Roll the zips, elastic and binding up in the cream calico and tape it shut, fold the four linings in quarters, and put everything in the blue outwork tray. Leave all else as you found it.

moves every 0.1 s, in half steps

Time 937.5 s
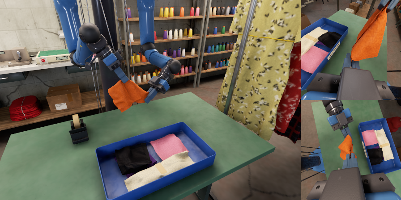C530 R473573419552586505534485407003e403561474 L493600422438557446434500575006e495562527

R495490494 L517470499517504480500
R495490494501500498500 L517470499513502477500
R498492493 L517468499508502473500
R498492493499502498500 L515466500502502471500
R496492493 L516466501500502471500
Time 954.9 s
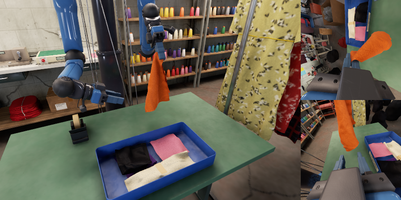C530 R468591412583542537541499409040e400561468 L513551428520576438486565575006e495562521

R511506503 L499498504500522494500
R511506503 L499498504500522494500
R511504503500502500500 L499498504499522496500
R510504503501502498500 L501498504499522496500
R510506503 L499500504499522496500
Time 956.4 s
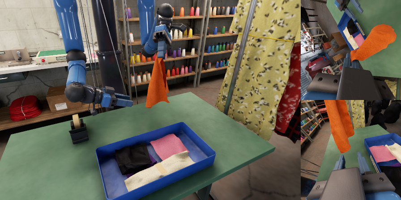C530 R477596415585538536539499408040e402560468 L512551431490575434541563565006e496562524

R511506503 L498500506499522496500
R511504503 L498498506499522496500
R510504503502500499500 L500498506499520496500
R506502502
R502500501500500500500 L500500500501504498500
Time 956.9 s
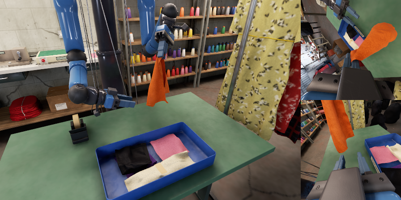C530 R479597415585537536539500408040e402560468 L512551432482575436553562558006e498562522

hold
hold
hold
hold
hold
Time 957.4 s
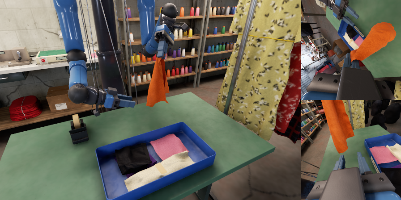C530 R479597415585537536539500408040e402560468 L512551432482575436553562558006e498562522

hold
hold
hold
hold
hold
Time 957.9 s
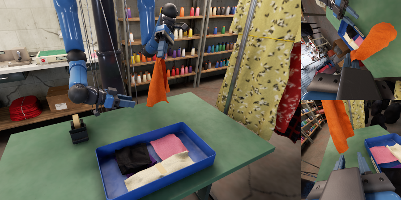C530 R479597415585537536539500408040e402560468 L512551432482575436553562558006e498562522

hold
hold
hold
hold
hold
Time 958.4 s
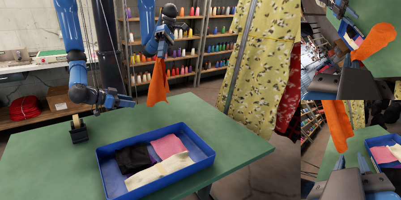C530 R479597415585537536539500408040e402560468 L512551432482575436553562558006e498562522

hold
hold
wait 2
L498498501500486508500
L497498503500472515500
L496498505499468516500
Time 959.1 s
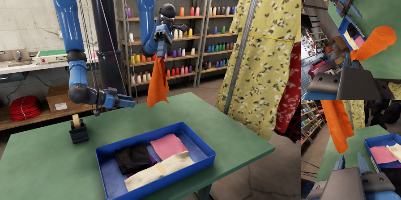C530 R479597415585537536539500408040e402560468 L511551432485574434541565564006e497562524

L494498505499470516500
L495500503499470516500
L498500501499468516500
L499500504499468516500
L499500504499468516500
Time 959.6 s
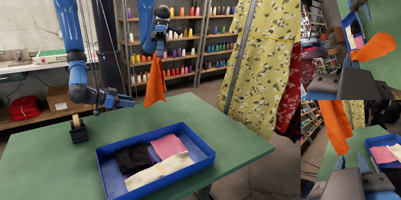C530 R479597415585537536539500408040e402560468 L511551433494572430509570571006e494562530

L499500504499468516500
L499498504499468516500
L499498504499470516500
L499500502499470516500
L499500502500468515500
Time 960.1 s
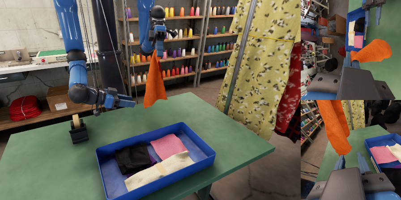C530 R479597415585537536539500408040e402560468 L510551434504571430477569568006e493562533

L499500502500468515500
L501500502499468516500
L502500501501470519500
L500500500502474521500
L499500502501478525500
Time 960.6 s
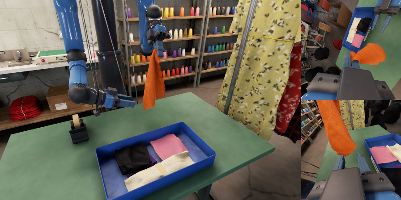C530 R479597415585537536539500408040e402560468 L510551434511573432447562558006e494562532

L499502502500480527500
L499500502500480529500
L498500499500480529500
L498500499500480527500
L499500502502482528500
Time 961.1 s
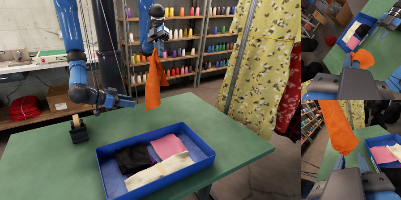C530 R479597415585537536539500408040e402560468 L510551435504575434422544545006e494562530

L499500502502482528500
L500500500500480527500
L500500500500480529500
L500500500500480529500
L500500500500480527500
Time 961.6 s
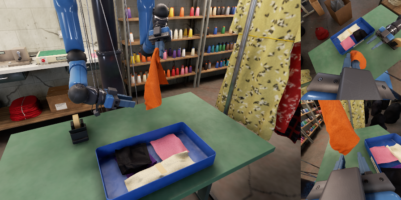C530 R479597415585537536539500408040e402560468 L510551435496575434406520529006e494562528

L500498500500480527500
L500498500500480527500
L500498500500480527500
L500500500500480529500
L502500501500480529500
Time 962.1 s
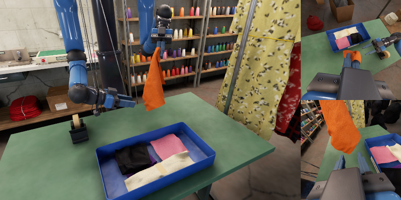C530 R479597415585537536539500408040e402560468 L510551434488573432401494510006e495562529

L501498502502480528500
L500498500502480528500
L500500500500480527500
L500500500500480527500
L500498500500482529500
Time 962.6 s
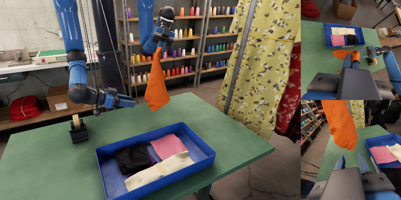C530 R479597415585537536539500408040e402560468 L510551434482570430406467491006e494562530

L500500500506484529500
L499500502512488529500
L499500502514490529500
L500500500514490531500
L499500502512490531500
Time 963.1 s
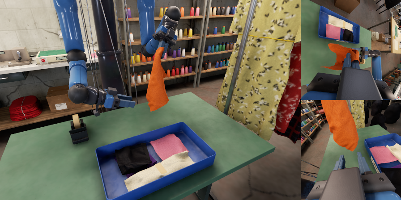C530 R479597415585537536539500408040e402560468 L510551435470570435421444476006e497562525

L499500502512490529500
L498500501514490529500
L498500501514490529500
L500500500512490529500
L500500500514490531500
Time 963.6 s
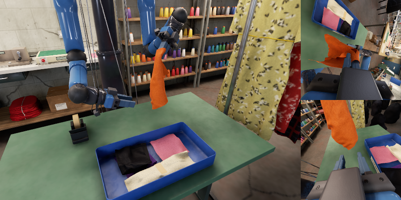C530 R479597415585537536539500408040e402560468 L510551435457568440442428461006e500562522

L500500500514490531500
L500500500512490529500
L499500502512488529500
L499498502514488529500
L500498500514490529500
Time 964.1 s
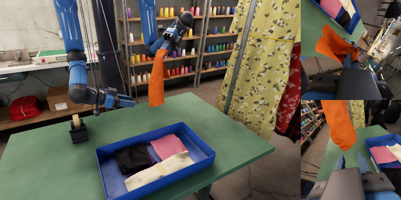C530 R479597415585537536539500408040e402560468 L510551435444561444469422446006e502561520

L501498498512490531500
L501500498512490531500
L500500500514490529500
L500498500514490529500
L500498500512490529500
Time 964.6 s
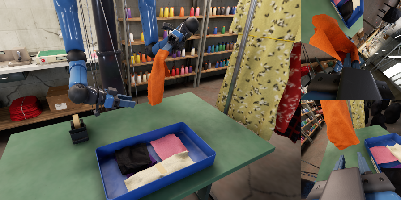C530 R479597415585537536539500408040e402560468 L510551435433550445497424435006e503561519

L502498499512490531500
L502498499512490529500
L501498498507494517500
L500500500503498505500
hold
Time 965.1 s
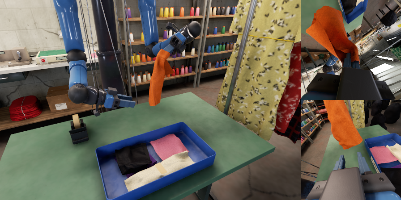C530 R479597415585537536539500408040e402560468 L511551434429542444513430430006e503561520

hold
hold
hold
hold
hold
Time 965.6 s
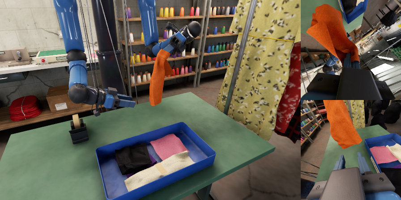C530 R479597415585537536539500408040e402560468 L511551435429543444513430430006e503561520

hold
hold
hold
hold
hold
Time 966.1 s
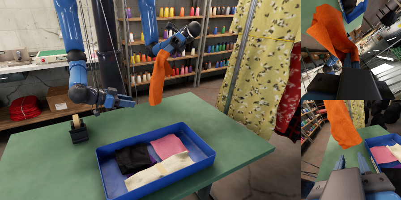C530 R479597415585537536539500408040e402560468 L511551435429543444513430430006e503561520

hold
hold
hold
hold
hold
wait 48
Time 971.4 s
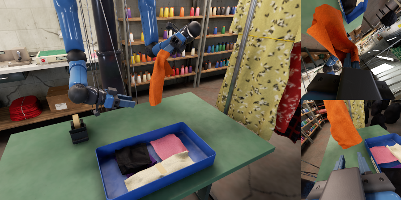C530 R479597415585537536539500408040e402560468 L511551435429543444513430430006e503561520

hold
hold
hold
hold
hold
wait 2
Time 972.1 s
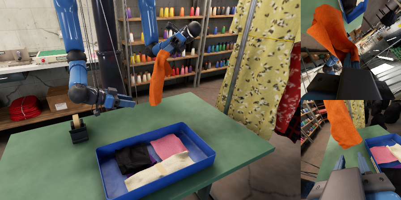C530 R479597415585537536539500408040e402560468 L511551435429543444513430430006e503561520

hold
hold
hold
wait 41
L498500499489506495500
L496500499478514489500
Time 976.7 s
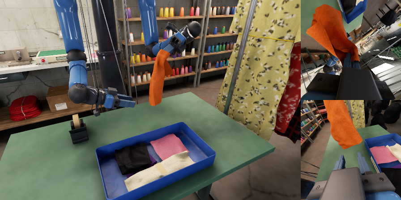C530 R479597415585537536539500408040e402560468 L510551434429542444511427432006e503561520

L496500499474516488500
L497500497475516486500
L497502497477516487500
L496502499476516489500
L496502499474516488500
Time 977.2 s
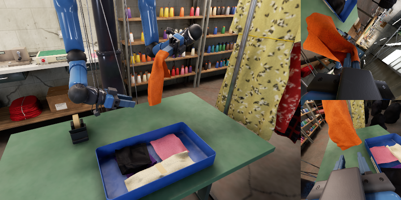C530 R479597415585537536539500408040e402560468 L509551434425538446492413451006e504561519

L496500499475516486500
L496500499477516487500
L496502501476514489500
L496502501474516488500
L498500499475516486500
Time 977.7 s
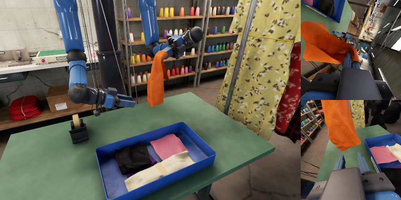C530 R479597415585537536539500408040e402560468 L508552434421534449475406475006e504561519

L499500498473514486500
L497500497471512487500
L496500499471512487500
L498500499471512487500
L498498499470512489500
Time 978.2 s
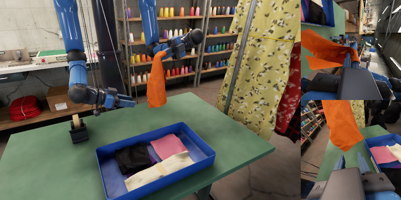C530 R479597415585537536539500408040e402560468 L508552433419531450462408505006e505561518

L498498499471512487500
L498500499471512487500
L496500499471512487500
L496500499471512487500
L498500499469512486500
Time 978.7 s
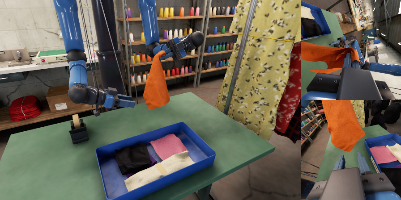C530 R479597415585537536539500408040e402560468 L507552433417527451453419535006e505561518

L498500499469512486500
L498500499471512487500
L498500499471512487500
L498500499471512487500
L498500499471512487500
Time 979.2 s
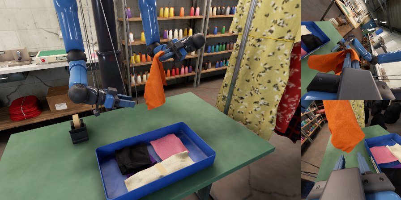C530 R479597415585537536539500408040e402560468 L507552432415524454450440562006e506560517

L496500499470512489500
L496500499470512489500
L498500501469512486500
L498500501469512486500
L498500499471510487500
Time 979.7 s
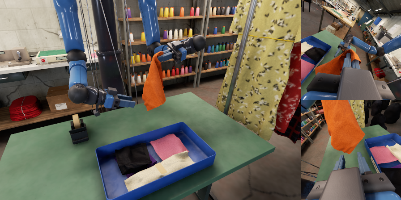C530 R479597415585537536539500408040e402560468 L506552432412521457453467582006e507560516

L498500499471510487500
L498500499471512487500
L498500499471512487500
L498500499471512487500
L498500499468510488500
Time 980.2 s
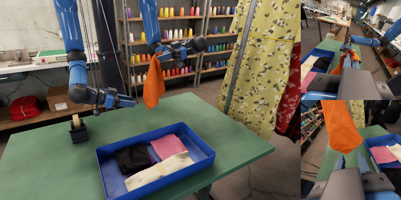C530 R479597415585537536539500408040e402560468 L505552432410520461460498592006e508560514

L498500499467508490500
L498500499467508492500
L498500499467508492500
L498498499469506493500
L496498499469506493500
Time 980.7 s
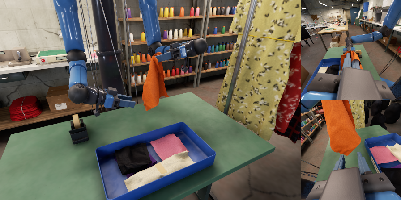C530 R479597415585537536539500408040e402560468 L505552432409516462468530590006e508560514

L496500499467506490500
L498500499467508490500
L498500499467508492500
L498500499467508492500
L498500499469506493500
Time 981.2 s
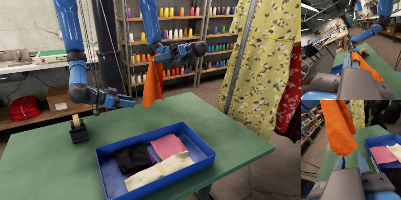C530 R479597415585537536539500408040e402560468 L504553431407512464478559578006e508559513

L498500499469506493500
L496500499467508490500
L496500499467508490500
L498500499467506492500
L498500499467506492500
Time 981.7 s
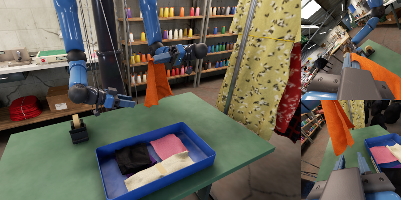C530 R479597415585537536539500408040e402560468 L504553431406509467488582557006e509559512

L498500499469508493500
L498500501469508493500
L498500499467508490500
L498500499467506490500
L498500499467506492500
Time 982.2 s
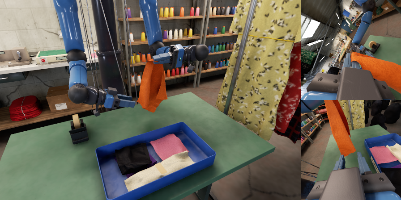C530 R479597415585537536539500408040e402560468 L503553431404507472498596529006e510558510

L496502501471508493500
L498500501483504495500
L500500500
L500500500498500499500
hold
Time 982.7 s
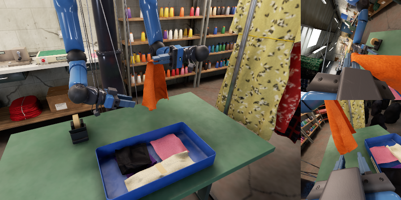C530 R479597415585537536539500408040e402560468 L503553431404506474503599515006e510558509

hold
hold
hold
hold
hold
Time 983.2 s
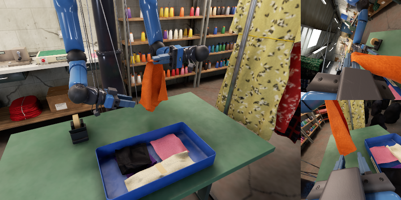C530 R479597415585537536539500408040e402560468 L503553431404506474503599515006e510558509

hold
hold
hold
hold
hold
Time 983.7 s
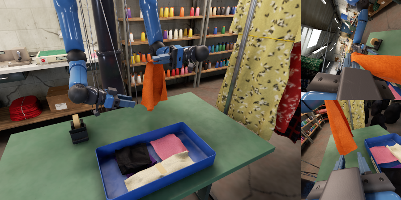C530 R479597415585537536539500408040e402560468 L503553431404506474503599515006e510558509

hold
hold
hold
hold
hold
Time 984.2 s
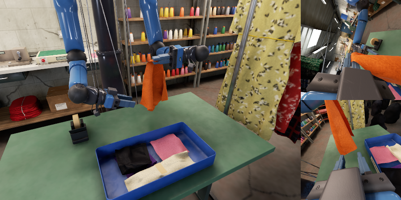C530 R479597415585537536539500408040e402560468 L503553431404506474503599515006e510558509

hold
hold
hold
hold
hold
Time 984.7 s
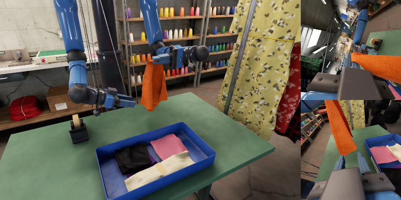C530 R479597415585537536539500408040e402560468 L503553431404506474503599515006e510558509

hold
hold
hold
hold
hold
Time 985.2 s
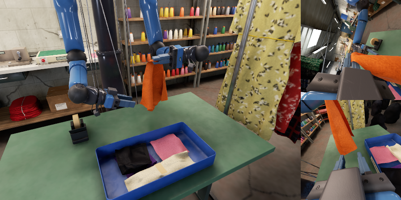C530 R479597415585537536539500408040e402560468 L503553431404506474503599515006e510558509

hold
hold
hold
hold
hold
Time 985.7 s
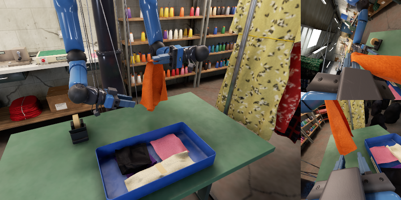C530 R479597415585537536539500408040e402560468 L503553431404506474503599515006e510558509

hold
hold
hold
hold
hold
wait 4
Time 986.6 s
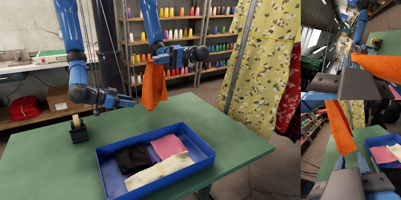C530 R479597415585537536539500408040e402560468 L503553431404506474503599515006e510558509

hold
hold
hold
hold
hold
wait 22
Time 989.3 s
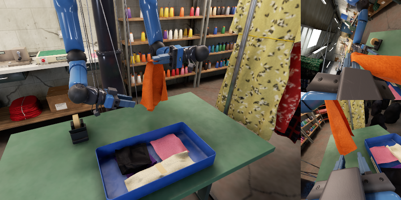C530 R479597415585537536539500408040e402560468 L503553431404506474503599515006e510558509

hold
hold
hold
hold
hold
hold
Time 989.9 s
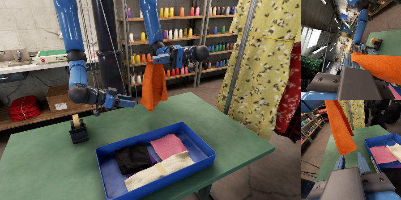C530 R479597415585537536539500408040e402560468 L503553431404506474503599515006e510558509

hold
hold
hold
hold
hold
hold
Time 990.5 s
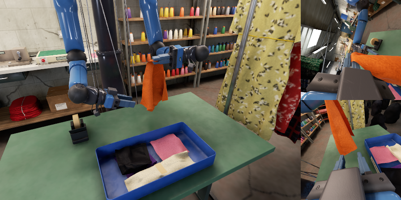C530 R479597415585537536539500408040e402560468 L503553431404506474503599515006e510558509

hold
hold
hold
hold
hold
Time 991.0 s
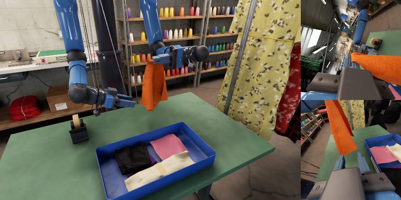C530 R479597415585537536539500408040e402560468 L503553431404506474503599515006e510558509

hold
hold
hold
hold
hold
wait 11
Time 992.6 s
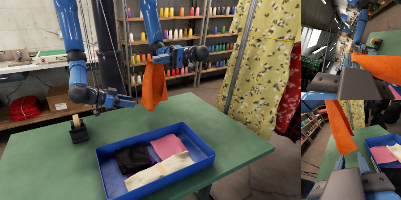C530 R479597415585537536539500408040e402560468 L503553431404506474503599515006e510558509

hold
hold
hold
hold
hold
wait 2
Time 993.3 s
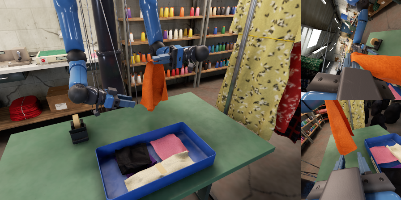C530 R479597415585537536539500408040e402560468 L503553431404506474503599515006e510558509

hold
hold
hold
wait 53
R499500502500502500500
R497502510501514496500
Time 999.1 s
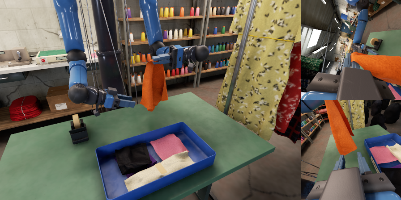C530 R479597415586537536539500408040e402560468 L503553431404506474503599515006e510558509

R493504517500524494497
R492502519500528492500
R494502519500530492500
R497504518502530492500
R499504516503530490500
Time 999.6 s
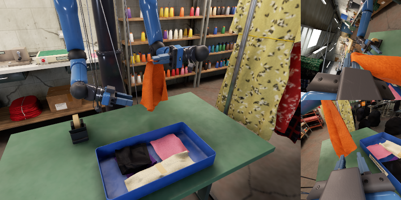C530 R478598420594531513514499401037e396562486 L502553431404506474503599515006e510558509

R500504515501530490500
R500504515500530492497
R502502515500530492500
R506502516498530491500
R509502517498530493500
